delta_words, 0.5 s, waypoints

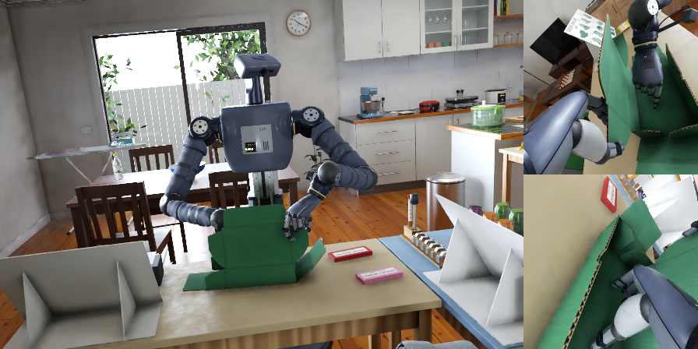R -79 646 1374, -1 97 -26, 99 -2 -11, 65, tips 11 -9 124, 13 97 126, 7 45 63, -10 43 56, -22 42 51. L 74 496 1313, -5 100 1, 93 5 36, 34, tips 15 -23 125, 23 -73 126, 6 -71 125, -10 -41 64, -21 -40 58. Base. Camera 659, -2 21 98, 100 9 0

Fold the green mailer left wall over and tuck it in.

R left 4 down 16 away 1 tipaway 1 close 15t504512503i502495501m500500500r500500500l500500500 L left 2 down 2 near 3 tipaway 3 ccw 13 tipleft 1 close 1t500500499i500502499m501500500r500500500l500501501 B500500500
